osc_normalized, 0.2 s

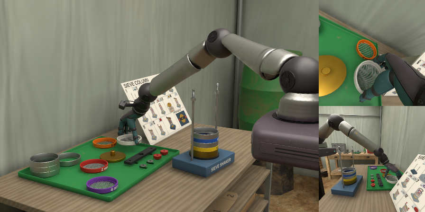R 758 -207 58, 0 0 -100, 94 -34 0, 96, tips 15 -9 124, 22 103 125, 4 103 125, -13 99 122, -27 97 106. Base. Camera -113 1058 551, 48 -84 -23, -87 -50 0

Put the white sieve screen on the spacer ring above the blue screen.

[-0.171, 0.006, 0.102, 0.002, 0.001, 0.021, -0.70, 0.000, 0.000, 0.000, 0.000, 0.000, 0.000, 0.000, 0.000, 0.000, 0.000, 0.000, 0.000, 0.000, 0.000, 0.000, 0.000, 0.000, 0.000]
